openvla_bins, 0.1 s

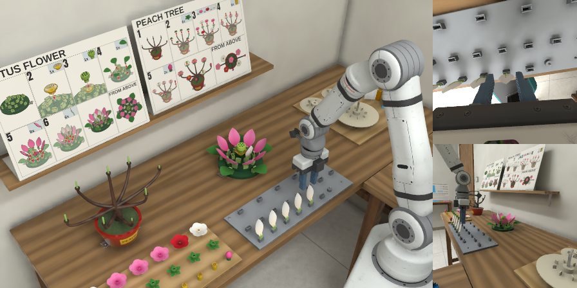R 293 125 1599, 3 80 60, 81 -36 45, 37. Camera 1188, 1 -78 -63

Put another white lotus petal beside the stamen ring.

128 129 128 128 126 127 85
